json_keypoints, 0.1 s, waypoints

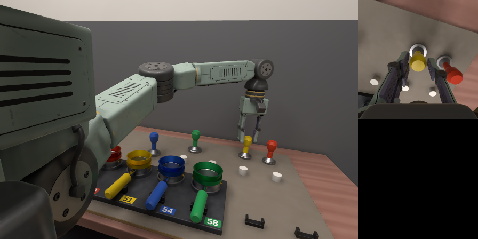R 805 -281 93, 0 0 -100, 27 -96 0, 37. Base. Camera 78 -225 336, 92 27 -27, 30 -95 6
{"arm": {"points": [804.9, -281.2, 212.7, 797.5, -253.7, 92.7, 813.2, -308.9, 92.8]}, "base": [0.0, 0.0, 0.000]}

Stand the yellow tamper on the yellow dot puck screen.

{"arm": {"points": [805.8, -281.3, 212.9, 799.3, -260.0, 92.9, 811.5, -302.8, 92.9]}, "base": [0.1, 0.0, 0.000]}
